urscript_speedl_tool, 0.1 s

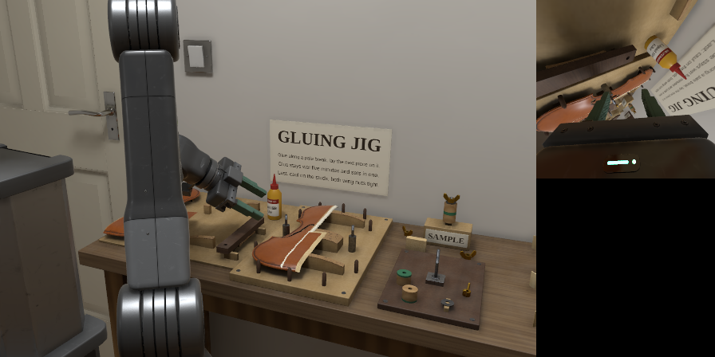R -26 420 1090, 78 58 24, 10 -49 86, 56. Base. Camera 507, 0 31 95, 100 1 0

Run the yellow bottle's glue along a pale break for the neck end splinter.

speedl(in_tool([0.105, 0.127, -0.002, -0.72, -0.44, -1.44]), a=5)
rq_move(124)
set_base([0.000, 0.000, 0.00])
